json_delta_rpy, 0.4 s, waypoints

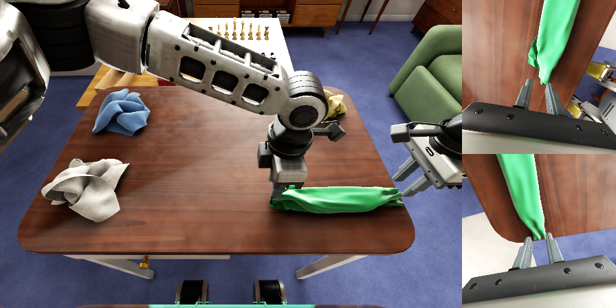R 321 -367 861, -7 0 -100, 100 0 -7, 26. L 319 -94 864, -7 -1 -100, -100 -1 7, 26. Base. Head 0 54. Camera 113 0 1259, 58 0 -81, 0 -100 0

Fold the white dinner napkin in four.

{"right": {"position": {"x": 10.0, "y": -6.9, "z": 43.2}, "rotation": {"roll": 0.0, "pitch": -3.8, "yaw": 0.0}}, "left": {"position": {"x": 25.9, "y": 129.8, "z": 63.4}, "rotation": {"roll": 0.2, "pitch": -3.9, "yaw": 10.9}}, "base": {"forward": -0.1, "left": 0.0, "turn_left": 0.0}}
